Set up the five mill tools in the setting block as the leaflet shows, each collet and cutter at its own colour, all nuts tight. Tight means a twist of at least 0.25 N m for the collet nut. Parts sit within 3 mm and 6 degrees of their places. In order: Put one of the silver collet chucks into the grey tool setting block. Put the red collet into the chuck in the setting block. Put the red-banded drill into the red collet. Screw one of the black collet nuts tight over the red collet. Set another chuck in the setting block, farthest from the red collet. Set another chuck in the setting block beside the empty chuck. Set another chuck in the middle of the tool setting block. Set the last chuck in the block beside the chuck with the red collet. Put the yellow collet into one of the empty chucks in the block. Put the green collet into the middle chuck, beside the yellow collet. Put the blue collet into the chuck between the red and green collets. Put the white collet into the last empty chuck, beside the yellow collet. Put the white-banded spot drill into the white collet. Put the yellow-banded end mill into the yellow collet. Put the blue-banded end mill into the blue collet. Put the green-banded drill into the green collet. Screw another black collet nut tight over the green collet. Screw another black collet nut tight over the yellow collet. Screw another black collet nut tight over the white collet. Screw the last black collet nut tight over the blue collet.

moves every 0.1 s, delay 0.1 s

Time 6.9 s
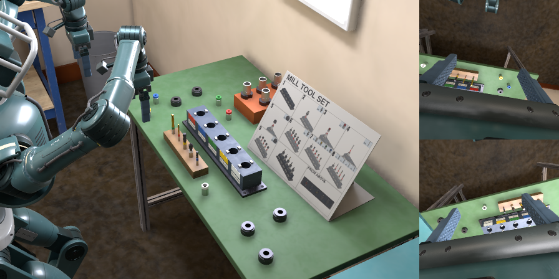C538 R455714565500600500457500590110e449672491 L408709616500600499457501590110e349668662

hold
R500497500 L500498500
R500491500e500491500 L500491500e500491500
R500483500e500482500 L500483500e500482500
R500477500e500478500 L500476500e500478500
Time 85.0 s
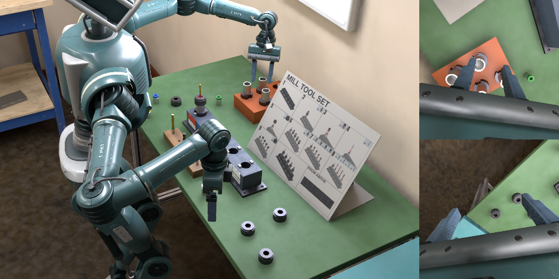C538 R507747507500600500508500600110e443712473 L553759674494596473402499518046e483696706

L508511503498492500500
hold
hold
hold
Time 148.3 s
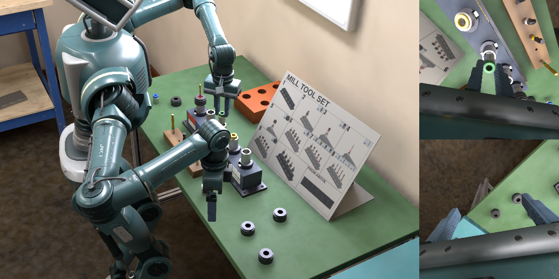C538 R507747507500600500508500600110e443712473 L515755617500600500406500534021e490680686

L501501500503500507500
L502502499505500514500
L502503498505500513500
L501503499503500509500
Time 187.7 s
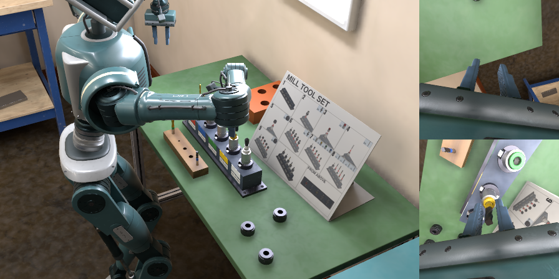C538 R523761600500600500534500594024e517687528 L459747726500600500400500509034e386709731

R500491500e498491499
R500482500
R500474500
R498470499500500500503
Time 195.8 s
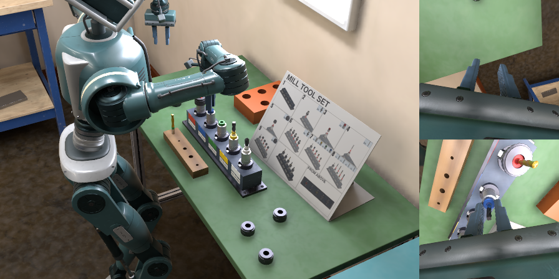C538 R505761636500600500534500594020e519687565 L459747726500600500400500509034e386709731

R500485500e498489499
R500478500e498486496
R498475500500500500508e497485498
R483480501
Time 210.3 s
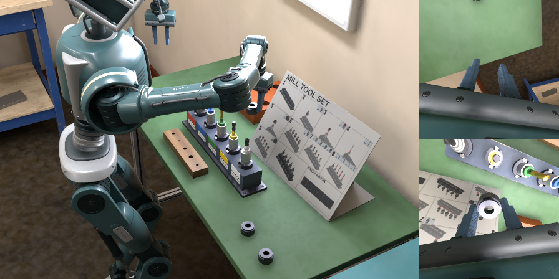C538 R536743612500600500413500550041e519683539 L459747726500600500400500509034e386709731

R456484512500491501500
R457490510500491500500
R468500507500493500500
R481508503500495501500
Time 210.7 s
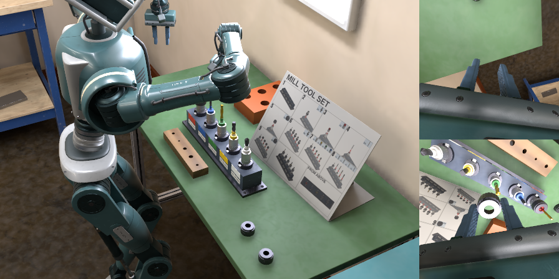C538 R518737617501600500407501537041e518678543 L459747726500600500400500509034e386709731

R492508501
hold
hold
hold
R500508500
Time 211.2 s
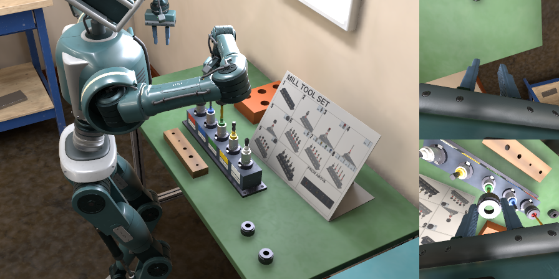C538 R514740618500600500406500534041e518679544 L459747726500600500400500509034e386709731

R501517499e501504500
R500522499
R500522500
R500522500
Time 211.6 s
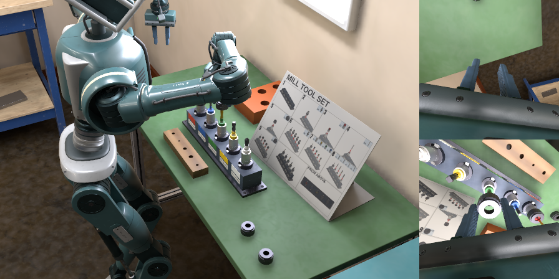C538 R515746618500600499406500534041e519681544 L459747726500600500400500509034e386709731

R500522500
R500521500
R500518500
R500511500
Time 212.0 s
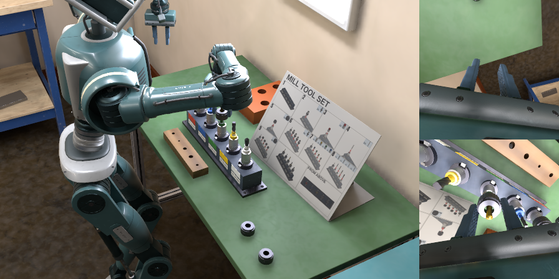C538 R515756618499600500406500534041e520686545 L459747726500600500400500509034e386709731

hold
hold
hold
R500503499
R500507499
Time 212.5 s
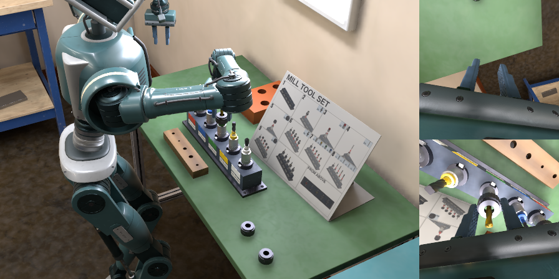C538 R514759618500600500406500534041e520688545 L459747726500600500400500509034e386709731

R500509499
R500508500
R500505500
hold
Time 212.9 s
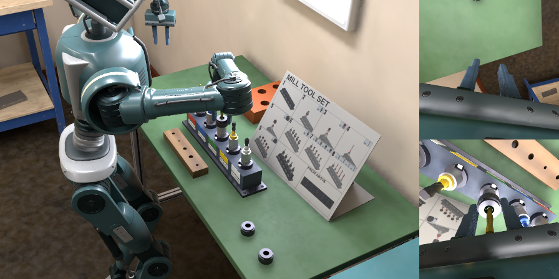C538 R515762617500600500406500534041e521690545 L459747726500600500400500509034e386709731

hold
hold
R500502500
R500504500500502500500
R500504500500513500500
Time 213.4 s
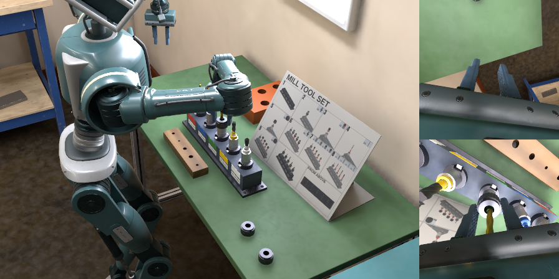C538 R515763617499600500406500535041e521690545 L459747726500600500400500509034e386709731

R500502500500526500500
R500502500500539500500e500497501
R500502500500548500500
R500502500500551499500
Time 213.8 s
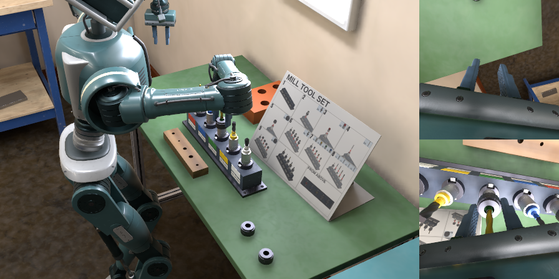C538 R515763618500600500431500572041e521690546 L459747726500600500400500509034e386709731

R500502499500552499500
R500502499500552500500e499496501
R500501499500552500500
R500501499500552500500
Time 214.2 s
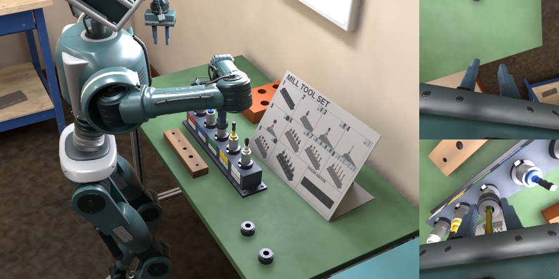C538 R515763618500600500500500600041e521688546 L459747726500600500400500509034e386709731

R500501499500553500500
R500501500500552500500e500497501
R500501500500552500500
R500501499500552500500e499494502
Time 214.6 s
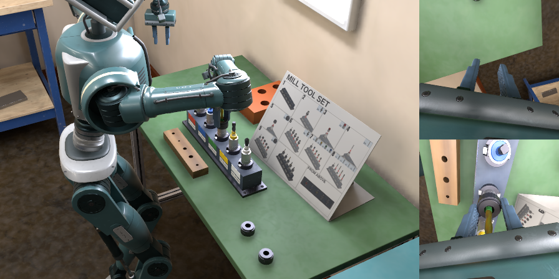C538 R515763618500600500571500570041e520687546 L459747726500600500400500509034e386709731

R500501499500552500500
R500501499499552500500
R500501499499552500500
R500501499500551500500
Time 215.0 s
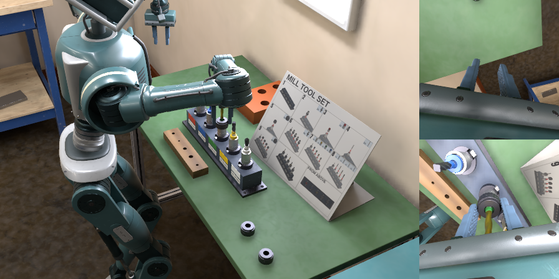C538 R515764618500600500600500499041e520685547 L459747726500600500400500509034e386709731

R500501499500551500500e498492503
R500501499499552500500
R500501499499553500500
R500501499500552500500
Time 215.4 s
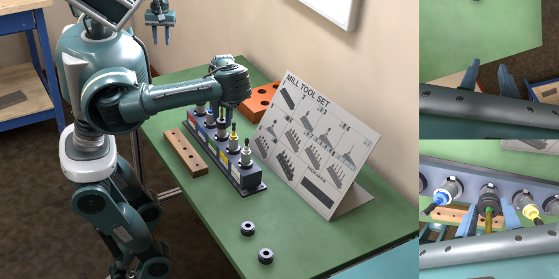C538 R515764618499600500571500429041e520683548 L459747726500600500400500509034e386709731

R500501499500552499500
R500501499499552499500
R500501499499551500500
R500501499500552500500e498492504
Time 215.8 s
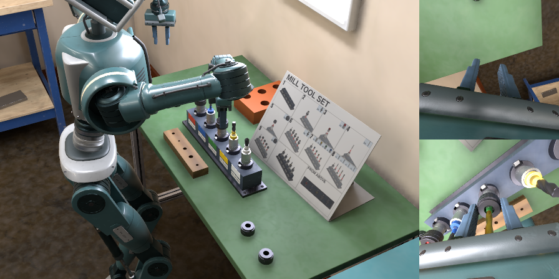C538 R515764618500600500500500400041e519681548 L459747726500600500400500509034e386709731

R500500500500552500500
R500500500499552500500
R500500500499551500500
R500500500500543500500
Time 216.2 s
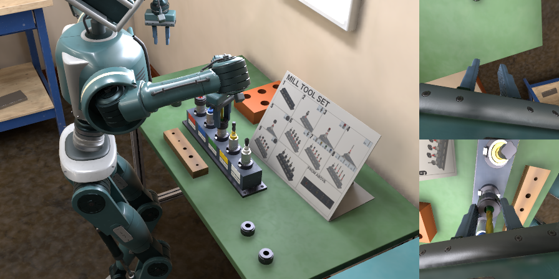C538 R515764618500600500430500429041e518678550 L459747726500600500400500509034e386709731

R500500500500533500500
R500500500500519500500
hold
hold
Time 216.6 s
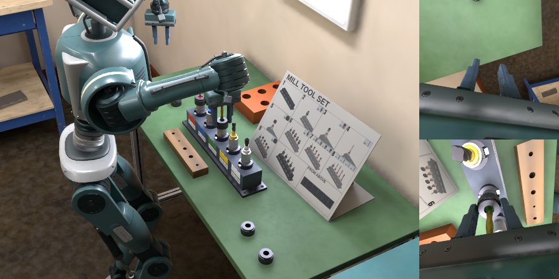C538 R515764618500600500407500463041e518676551 L459747726500600500400500509034e386709731

hold
R500501500500487500510
R500501500500472500500
R500500500500460500500e501504498
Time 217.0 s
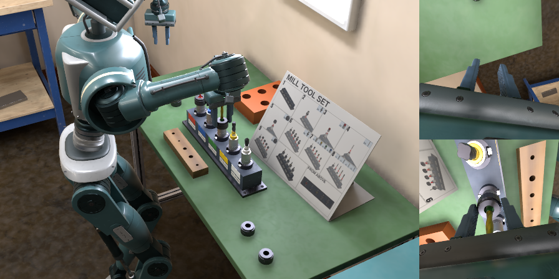C538 R515764617500600500413500451047e518676551 L459747726500600500400500509034e386709731

R500500500500452500500
R500500500500449501500
R500500500500448501500
R500500500500448500500
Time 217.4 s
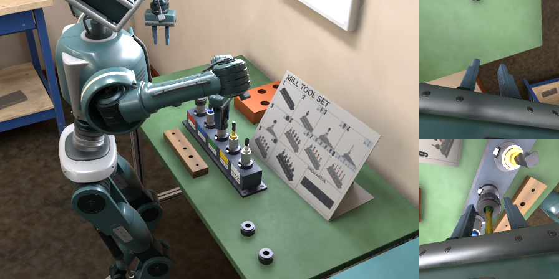C538 R515764618499600500467499406051e519679549 L459747726500600500400500509034e386709731

R500500499500448500500e501504498
R500500500500448500500
R500500500500448500500
R500500500500448500500
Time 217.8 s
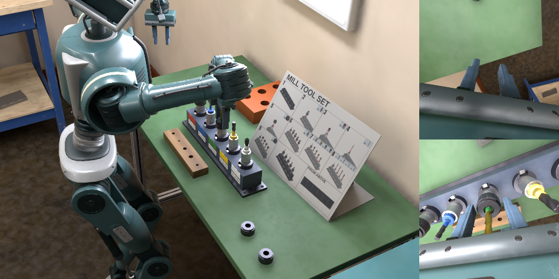C538 R515764617500600500543500410051e519681548 L459747726500600500400500509034e386709731

R500500500500448501500
R500500500500448501500e501504499
R500500500500447500500
R500500500501448500500
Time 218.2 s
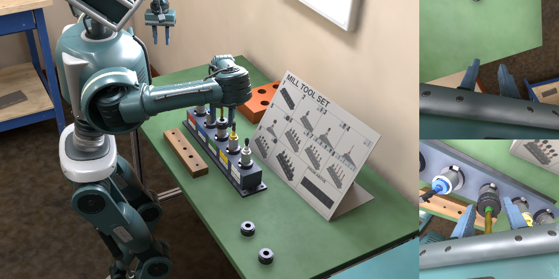C538 R515764617500600499595500468051e520684547 L459747726500600500400500509034e386709731

R500501500500448501500
R500500500500448500500
R500500500500448500500e500501501
R500500500500448500500
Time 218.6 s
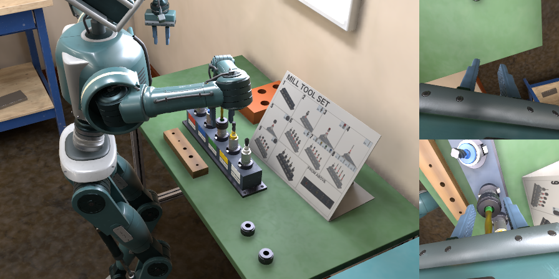C538 R515764617500600500590500544051e520687546 L459747726500600500400500509034e386709731

R500500501500448501500
R500500500500448501500
R500500500500448500500
R500500500500448500500
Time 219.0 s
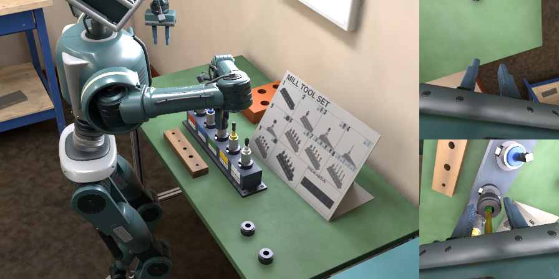C538 R515764617500600500532500595051e521688546 L459747726500600500400500509034e386709731

R500500500500448501500e500501500
R500500500500448501500
R500500500500449500500
R500500500500456500500
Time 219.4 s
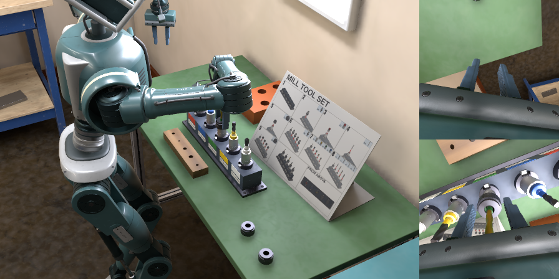C538 R515764618500600500456500590051e521689546 L459747726500600500400500509034e386710731

R500501500500468500479
R500500500500494500500
R500500500500520500500
R500500500500539500500e499494502
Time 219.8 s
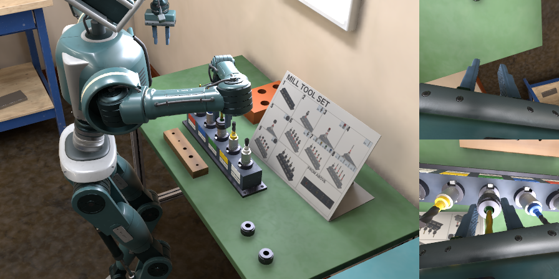C538 R515764618500600500433500574042e521691546 L459747726500600500400500509034e386709731

R500500500500548500500
R500500500500552500500
R500500500500552499500
R500500500500552499500
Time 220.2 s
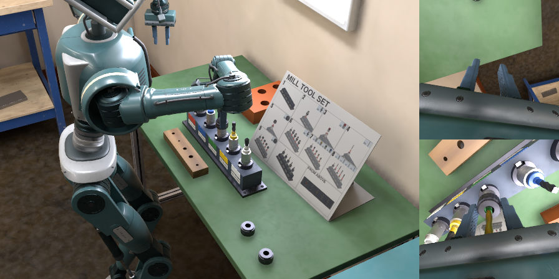C538 R515764618499600500498500600041e521689546 L459747726500600500400500509034e386710731

R500500500500552500500
R500500499500552500500e499493502
R500500499500552500500
R500500499499552500500
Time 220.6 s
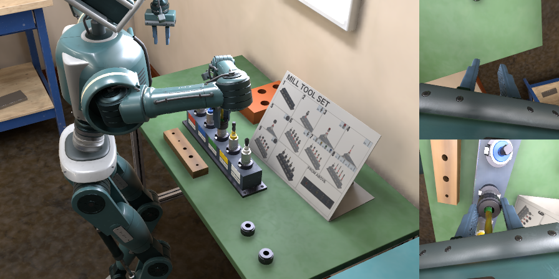C538 R515764618500600500569500572041e520687546 L459747726500600500400500509034e386710731

R500500499499553500500
R500500499500553499500
R500500499500552499500
R500500499499552500500
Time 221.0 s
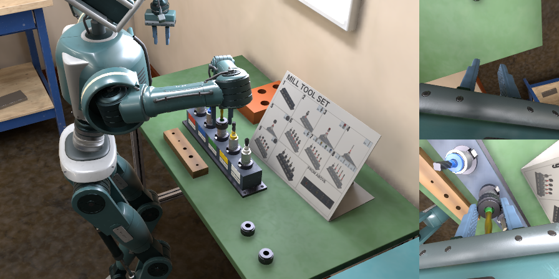C538 R514764618500600500600500501041e520686547 L459747726500600500400500509034e386709731

R500500499499552500500e499493503
R500500499499552500500
R500500499499552499500
R500500499499553499500
